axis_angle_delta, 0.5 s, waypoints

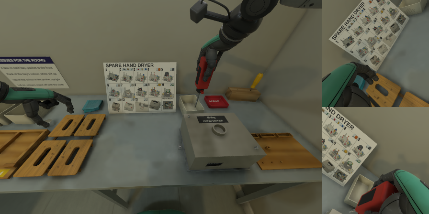R 506 -167 314, 0 0 -100, 100 0 0, 35, tips 16 22 124, 22 72 125, 5 72 125, -13 69 121, -27 67 109. L 424 360 198, 0 -1 -100, -87 49 0, 64, tips 15 -8 125, 23 -86 126, 6 -87 126, -10 -41 66, -21 -39 60. Base. Camera 144 -1 481, 75 -3 -66, -3 -100 1

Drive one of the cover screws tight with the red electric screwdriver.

right position: 0.1 -0.2 0.0; rotation: 0.91 0.39 -0.15 0.1; gripper: 2.1; thumb: 0.4 5.2 -2.8; index: -0.2 -3.2 -1.2; middle: 0.0 -1.8 -0.6; ring: 0.1 -0.8 -0.2; little: 0.0 0.0 0.0
left position: 0.1 -0.2 0.0; rotation: 0.93 0.35 -0.14 0.1; gripper: 6.4; thumb: 0.0 0.1 0.0; index: 0.0 0.0 0.0; middle: 0.0 0.0 0.0; ring: 0.0 0.0 0.0; little: 0.1 0.0 0.0
base: -3.1 3.6 0.0
